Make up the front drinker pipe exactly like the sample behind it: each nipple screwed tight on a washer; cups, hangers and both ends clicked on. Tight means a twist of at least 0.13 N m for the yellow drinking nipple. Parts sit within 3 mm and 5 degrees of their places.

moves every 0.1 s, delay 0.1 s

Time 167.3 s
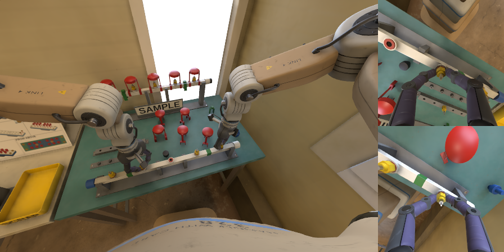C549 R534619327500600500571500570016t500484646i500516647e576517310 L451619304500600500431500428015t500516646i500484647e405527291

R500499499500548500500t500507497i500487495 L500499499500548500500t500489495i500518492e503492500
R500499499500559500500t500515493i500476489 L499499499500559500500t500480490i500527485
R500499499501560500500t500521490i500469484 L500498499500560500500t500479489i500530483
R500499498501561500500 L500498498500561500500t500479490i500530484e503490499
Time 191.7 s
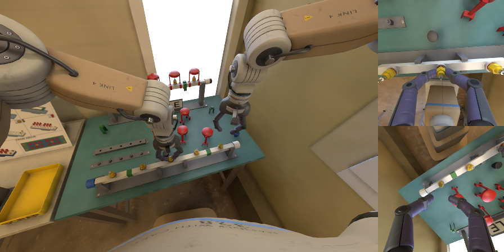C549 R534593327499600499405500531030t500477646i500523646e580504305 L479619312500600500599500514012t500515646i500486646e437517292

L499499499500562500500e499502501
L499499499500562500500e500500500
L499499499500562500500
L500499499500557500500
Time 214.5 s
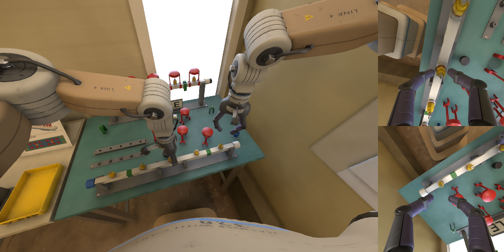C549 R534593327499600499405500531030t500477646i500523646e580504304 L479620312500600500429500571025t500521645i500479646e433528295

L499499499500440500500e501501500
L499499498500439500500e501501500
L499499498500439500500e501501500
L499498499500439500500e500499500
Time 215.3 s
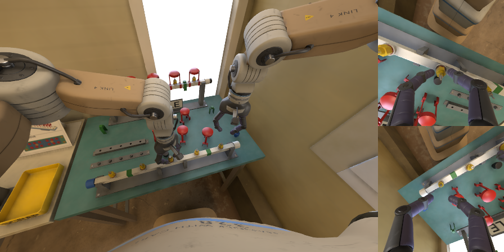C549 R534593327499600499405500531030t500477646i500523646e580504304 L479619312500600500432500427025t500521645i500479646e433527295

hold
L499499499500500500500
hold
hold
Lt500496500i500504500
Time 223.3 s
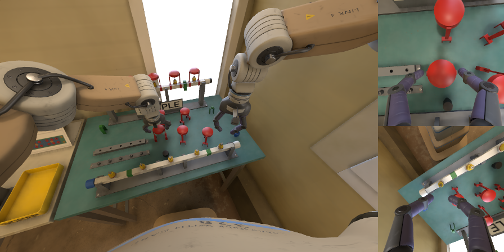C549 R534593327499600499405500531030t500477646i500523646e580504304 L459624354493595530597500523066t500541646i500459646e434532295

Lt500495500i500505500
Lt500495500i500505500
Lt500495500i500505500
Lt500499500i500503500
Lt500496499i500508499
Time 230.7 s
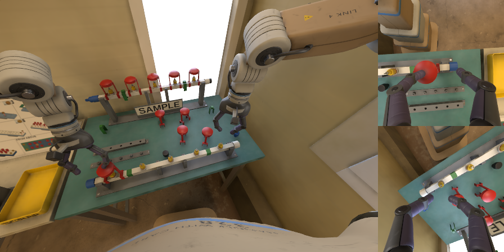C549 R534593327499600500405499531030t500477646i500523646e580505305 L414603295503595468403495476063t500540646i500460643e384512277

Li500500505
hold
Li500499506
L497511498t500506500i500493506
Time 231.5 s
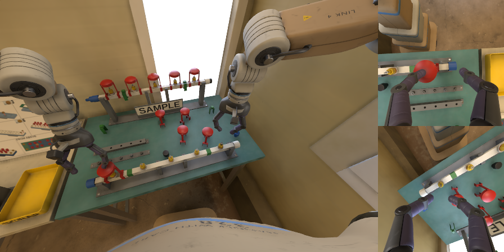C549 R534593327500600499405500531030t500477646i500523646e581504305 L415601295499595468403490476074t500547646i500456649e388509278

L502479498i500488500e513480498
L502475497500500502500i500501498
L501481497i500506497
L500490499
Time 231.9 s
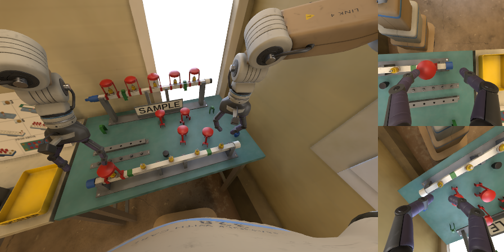C549 R534593327499600500405500531030t500477646i500523646e581504305 L415593295496594468404488475080t500547646i500450648e390502275

L500495500
hold
hold
L501499498
hold
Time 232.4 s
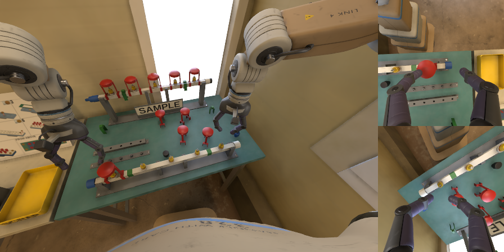C549 R534593327499600499405500531030t500477646i500523646e581504304 L415592295496594467404487475077t500547646i500453647e391502275

B501501494
B503502482
B505502469
B507503458
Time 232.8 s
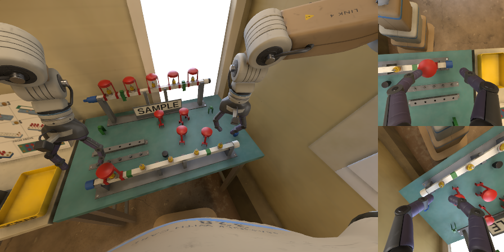C549 R534593327499600500405500531030t500477646i500523646e581504305 L415592295496594467404487475077t500547646i500453647e391502276

B509504446
B510505437
B511506429
B512506424
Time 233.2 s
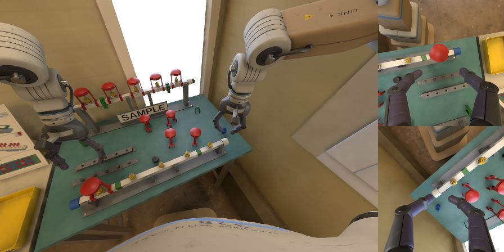C549 R534593327499600499405500531030t500477646i500523646e583504303 L415592295496594467404487476077t500547646i500453647e392502279

B513506422
B513506420
B513507419
B512506423
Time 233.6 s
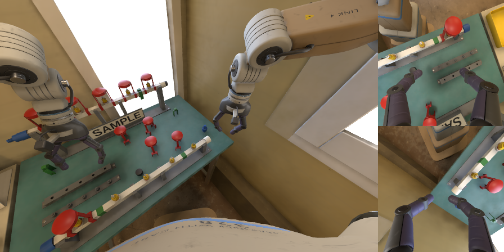C549 R534593327499600499405500531030t500477646i500523646e583504303 L415592295496594467404487476077t500547646i500453647e392502279

B511505431
B510505437
B508505447
B507504457
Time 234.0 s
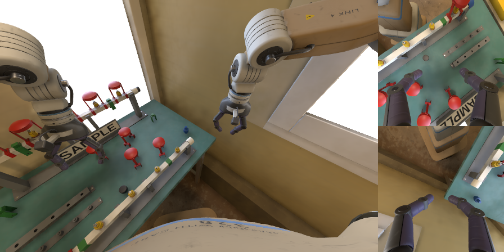C549 R534593327499600499405500531030t500477646i500523646e581504304 L415592294496594467404487476077t500547646i500453647e391502275

B505502470
B503501483
hold
hold
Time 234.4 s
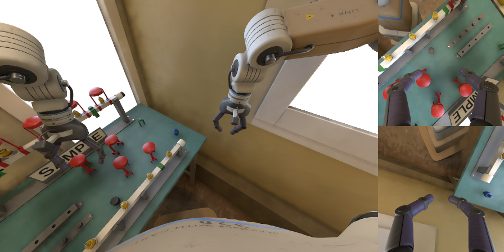C549 R534593327499600499405500531030t500477646i500523646e581504304 L415592294496594467404487476077t500547646i500453647e391502275

hold
hold
hold
L508503506502508497500
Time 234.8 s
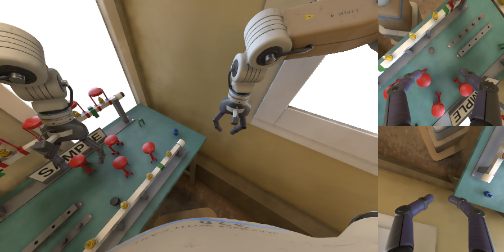C549 R534593327499600500405500531030t500477646i500523646e581504305 L415592295496594467404487476077t500547646i500453647e391502275

L517507513504517494500
L527512521506528491500
L533515527508535490500
L537518532509540489500
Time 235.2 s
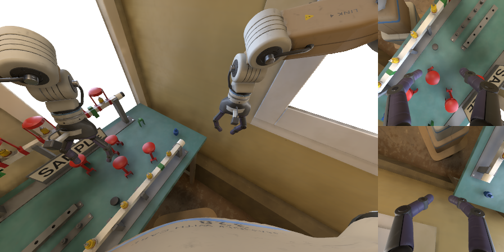C549 R534593327500600499405500531030t500477646i500523646e581504305 L421595300496596472400496498077t500547646i500453647e395503279

L538518533509542490500
L539519533510543491500
L539518533511543493500
L536518531510541495500
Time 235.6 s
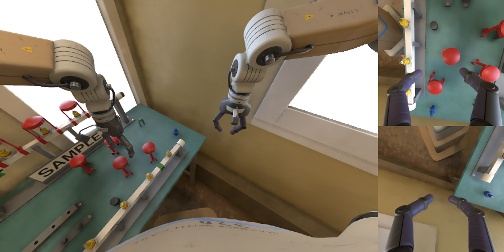C549 R534593327499600499405500531030t500477646i500523646e581504304 L437603314498599485416506554077t500547646i500453647e407507286

L531516526509535496500
L522517519507526497500e517518510
L514516512505516498500e508519508
L506515505503508499500e504517506
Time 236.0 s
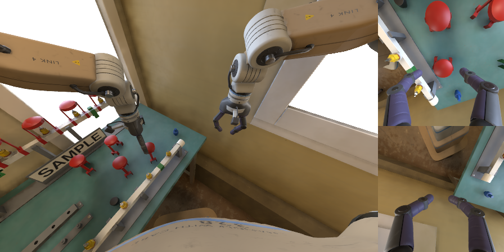C549 R534593327499600499405500531030t500477646i500523646e580504304 L451612326500600498456502590077t500547646i500453647e419514291

L502511501e502512504
L500506499
L499502499
hold
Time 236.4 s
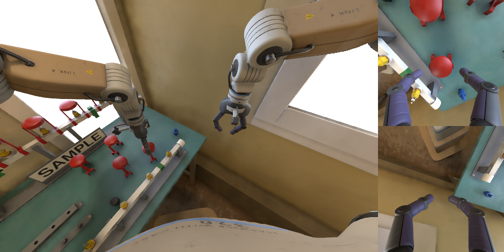C549 R534593327499600499405500531030t500477646i500523646e581504304 L452616327500600499460501592077t500547646i500453647e419517292

hold
L500499498
hold
L500500498t500498500i500503500
L500506499t500499500i500504500
L500512499t500499500i500502500
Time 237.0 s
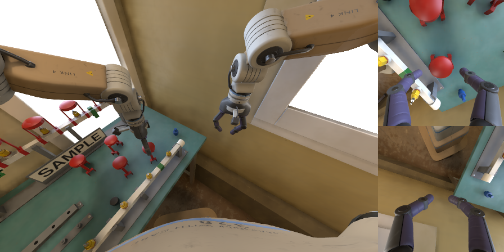C549 R534593327499600499405500531030t500477646i500523646e581504304 L452617327500600500460500591077t500547646i500453647e419518292

L499515499t500499500i500504500
L499513499i500500499
L499508498t500498500i500505500e500514503
L500504498t500500499i500499500
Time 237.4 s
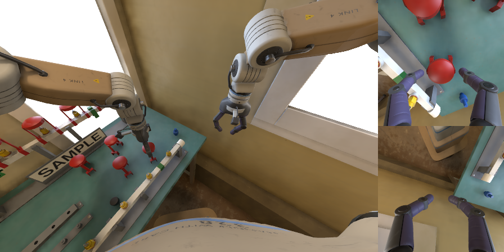C549 R534593327499600499405500531030t500477646i500523646e581504304 L452623327500600500460500591072t500545646i500457647e419523294

L499501499
Lt500501500
hold
L500499498i500499500
Lt500495500i500505500
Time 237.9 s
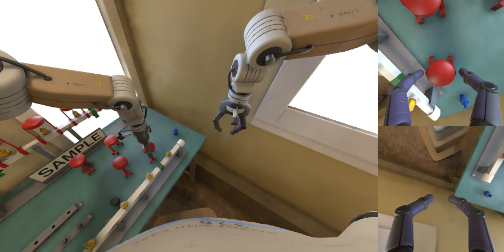C549 R534593327499600499405500531030t500477646i500523646e581504304 L452624327500600500460500591072t500545646i500456647e419524294

L500499498500501500500
Lt500495500
Lt500495500i500505500
Lt500495500i500505500
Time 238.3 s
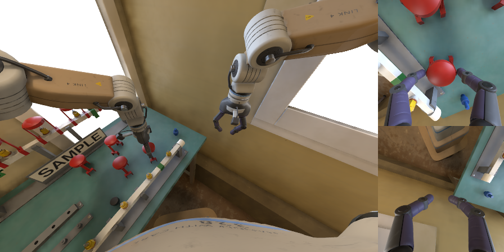C549 R534593327499600499405500531030t500477646i500523646e581504304 L452624327500600500460500592060t500538646i500462647e419524294

Lt500495500i500505500
Lt500498500i500503500
Lt500495499i500508499
Lt500492499i500514498
Lt500491498i500514497
L499497499t500490498i500515497
L500490499
L501482498501502500500
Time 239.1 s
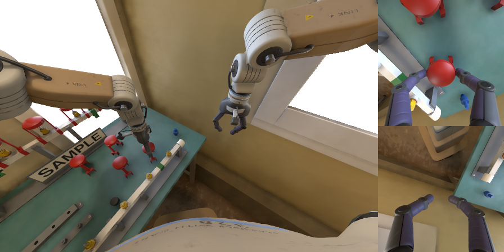C549 R534593327499600499405500531030t500477646i500523646e581504304 L452623327500600500460500592055t500536646i500465646e419523294

L503474497501508500500
L506467496500515500500
L512460494499526500500
L518457492500535500500
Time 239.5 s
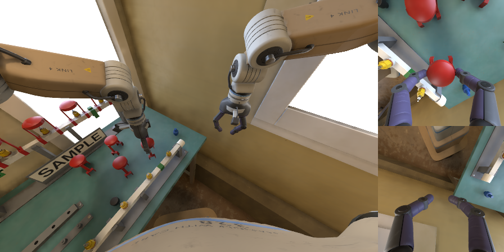C549 R534593327499600499405500531030t500477646i500523646e581504304 L455610326500600500481500598054t500536646i500465646e420514291

L527460488500540500500
L536467485500542500500
L540478483500539501500
L538489484500534500500
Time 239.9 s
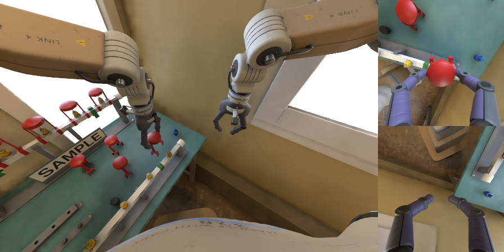C549 R534593327499600499405500531030t500477646i500523646e580504304 L469597321500600500538500592054t500536646i500465646e429503287

L526501488499522500500
L513510493499512500500
L504511497
L500506499
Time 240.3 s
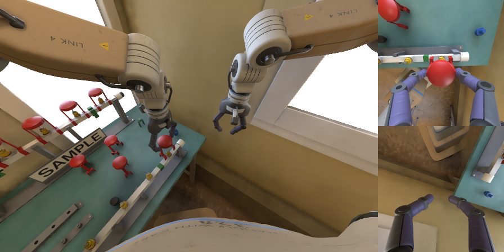C549 R534593327499600499405500531030t500477646i500523646e580504304 L476600318499600499557501582054t500536646i500465646e435504287

hold
L499499498
hold
hold
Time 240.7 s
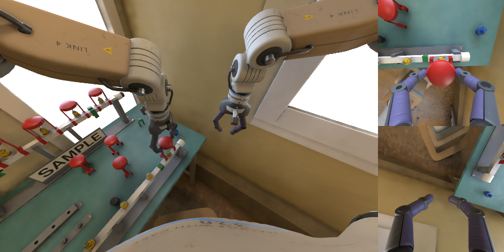C549 R534593327499600499405500531030t500477646i500523646e580504304 L476600318500600500557501582054t500536646i500465646e436505287

hold
hold
L498499499
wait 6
L499507498
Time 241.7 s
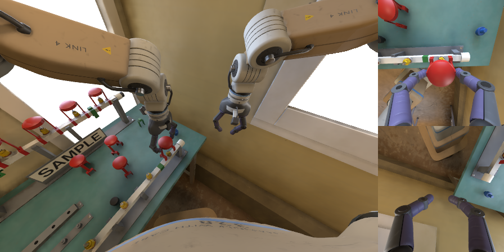C549 R534593327499600499405500531030t500477646i500523646e580504304 L476600318500600500557501582054t500536646i500465646e435505287

L500515499
L500519499
L500518499
L499513498
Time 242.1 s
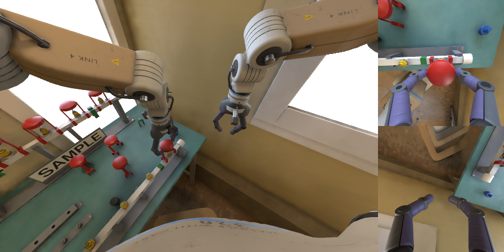C549 R534593327499600499405500531030t500477646i500523646e580504304 L476607318499600499557501582054t500536646i500465646e436508289

L499507498
hold
hold
hold
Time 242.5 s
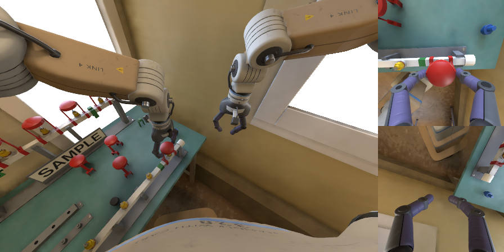C549 R534593327499600499405500531030t500477646i500523646e580504304 L476610318500600500557501582056t500537646i500464646e436511290

L499499499500501500500t500495499i500507499
Lt500499500i500501500
Lt500502500i500498500
L499497498t500504500i500497500
L499489498t500503500
L498481497
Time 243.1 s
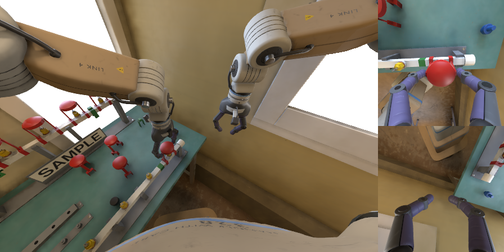C549 R534593327499600499405500531030t500477646i500523646e580504304 L476609318499600499558501582061t500539646i500462646e436511290

L493478490498499502500e498484493
L487480482495500503500i500499500e496483492
L485488479495500503500
L487496481495500503500
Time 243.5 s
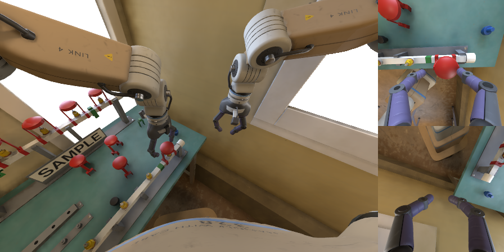C549 R534593327499600499405500531030t500477646i500523646e580504304 L473601313497600496557505582064t500541646i500460646e434503287

L492503489
L497507495
L499508498
L499510498
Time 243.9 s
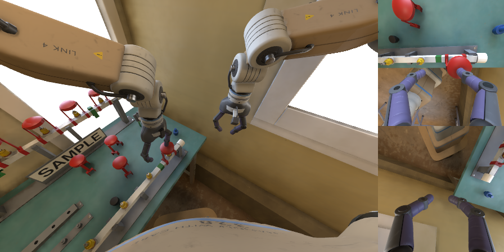C549 R534593327499600499405500531030t500477646i500523646e580504304 L470602310495600493557509582064t500540645i500460646e433503287

L499511498t500501501
L498512497t500502502
hold
Lt500504503
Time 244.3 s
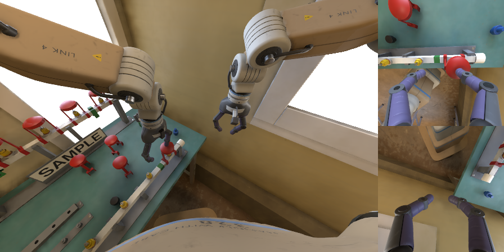C549 R534593327499600500405500531030t500477646i500523646e580504305 L470603311497600496557506582061t500538644i500460646e432504288

Lt500505503
Lt500506503
L498510496t500512503i500495500
L499505498494500504500t500516502i500493500
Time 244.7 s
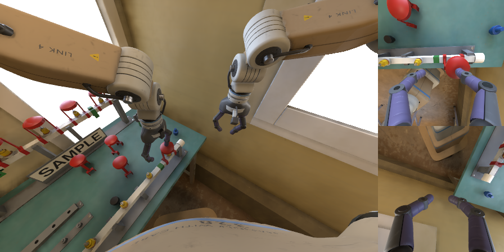C549 R534593327499600499405500531030t500477646i500523646e580505305 L470603311497600496557505582061t500538645i500460646e431504288

L499499500492500506500t500517502
L497491502t500518501
L491485504497498503500t500517500
L475490508499494501500t500503499
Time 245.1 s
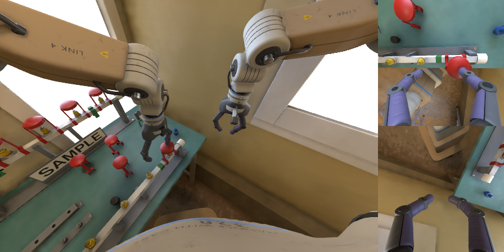C549 R534593327499600499405500531030t500477646i500523646e580504305 L469600311493599490557512582083t500554647i500454646e434502286

L459499513501489500500t500493499
L449507517502487500500t500491499
L448509519502487500500
L448510519502487500500e466517505
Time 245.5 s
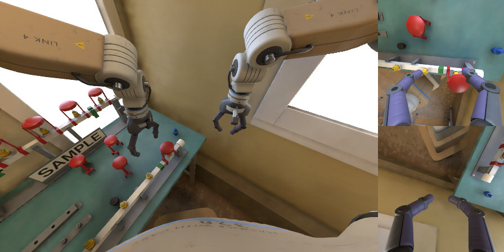C549 R534593327499600500405500531030t500477646i500523646e581504304 L453600318494599491544511589079t500549646i500453646e422504287

L448509519502487500500e464521504
L449510518502487500500e466524503
L449510518503487500500e472521501
L448510519503487500500e476521500
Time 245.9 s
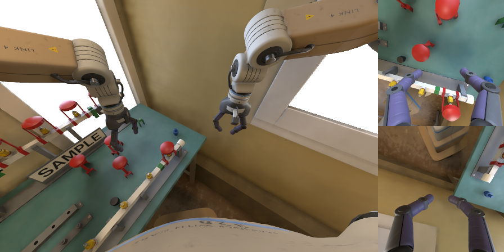C549 R534593327499600499405500531030t500477646i500523646e581504304 L435604326497600492528509595078t500548646i500453646e410510288

L450509519502488500500e483522501
L453509517502488500500e489519502
L458509515502489500500
L470511511502492500500
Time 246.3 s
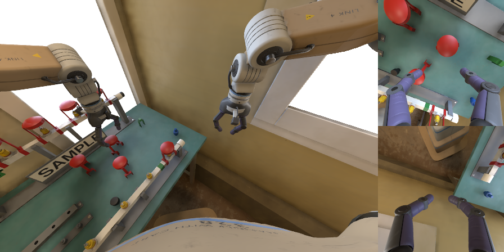C549 R534593327499600500405500531030t500477646i500523646e581504304 L414609334499600494511506599078t500548646i500453646e401519288

L481514507501495500500e501520505
L492513502501498500500e501517504
L498510500
L500505499
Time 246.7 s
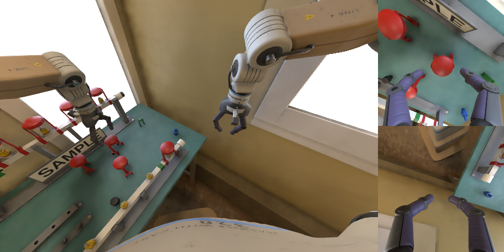C549 R534593327499600499405500531030t500477646i500523646e581504304 L405615338500600495502505600078t500548646i500453646e400525289

L501503498
hold
hold
hold
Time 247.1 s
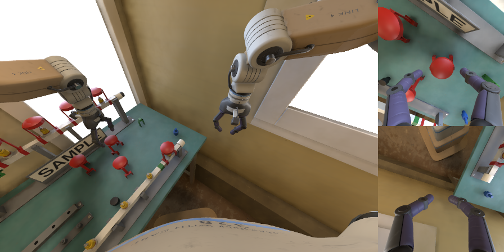C549 R534593327499600499405500531030t500477646i500523646e581504304 L405617338500600496502504600078t500548646i500453646e400526289

hold
hold
L502498498
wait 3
L501505497502500500500t500501500i500503500
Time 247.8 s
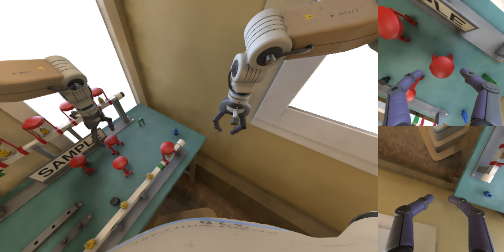C549 R534593327499600499405500531030t500477646i500523646e581504304 L405617338500600496502504600078t500548646i500453646e400526289

L503511497505500500500t500497500i500508500
L502515497t500501500i500502500
L501514498t500496500i500507500
L501511499t500498500i500497500
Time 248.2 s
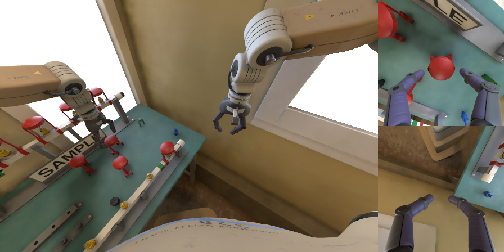C549 R534593327499600499405500531030t500477646i500523646e581504304 L406621338500600500502500600072t500547646i500458646e397528288

L501505499
Li500496500
L500499498
hold
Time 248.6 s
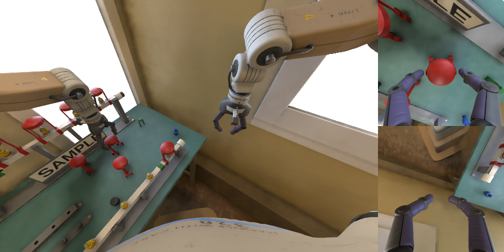C549 R534593327499600499405500531030t500477646i500523646e581504304 L406624338500600500502500600072t500545646i500456646e397530289

hold
L500498498t500495500i500505500
L499498498
Lt500495500i500505500e500506502
Lt500495500i500505500
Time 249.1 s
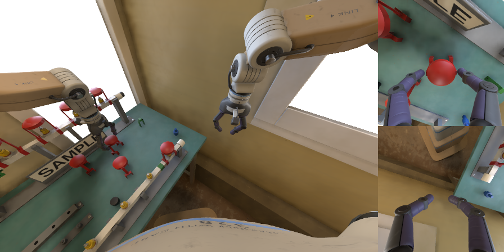C549 R534593327499600499405500531030t500477646i500523646e581504304 L405624338500600500502500600066t500541646i500459646e397530288

L500499498t500495500i500505500
Lt500495500i500505500
Lt500498500i500504500
Lt500495499i500509499
Lt500492499i500514498
L501497498
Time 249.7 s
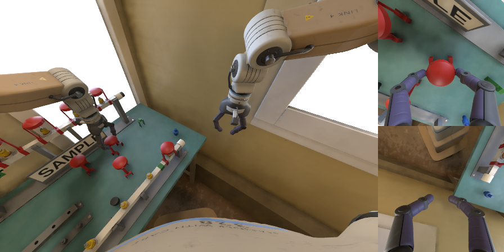C549 R534593327499600499405500531030t500477646i500523646e581504304 L405624338500600500502500600057t500537646i500463646e396531288

L501489498t500490499i500514498
L503479497501501500500i500514498
L507469493500503500500
L512463488500506500500
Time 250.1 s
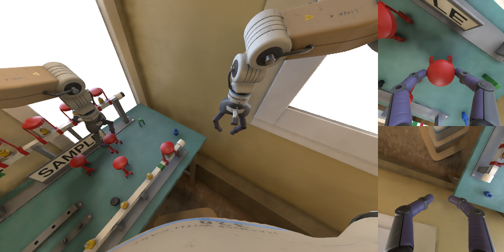C549 R534593327499600499405500531030t500477646i500523646e581504304 L406619338500600501504499600055t500536646i500464646e396529288

L519457484500509500500
L524453480500510500500
L529454476499511500500e504466490
L534459473499513500500e508464489
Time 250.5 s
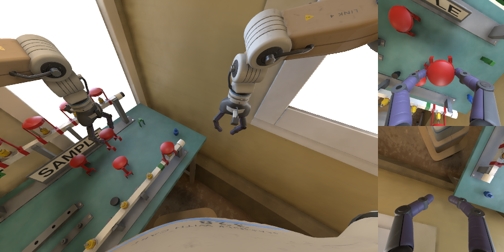C549 R534593327499600499405500531030t500477646i500523646e581504304 L414601331500600501516499599054t500536646i500465646e393517283

L539472469499513500500e510471492
L544484465499513500500e510481496
L546495463499512500500e511491501
L547502462499512500500e515497506
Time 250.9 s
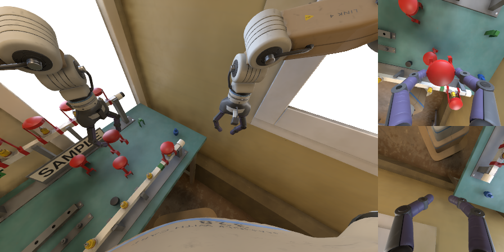C549 R534593327499600499405500531030t500477646i500523646e581504305 L432591316499600501536499593054t500536646i500465646e396504279

L547504463499511499500e518499508
L547505463499511499500
L547505463499511499500
L543506465499511499500
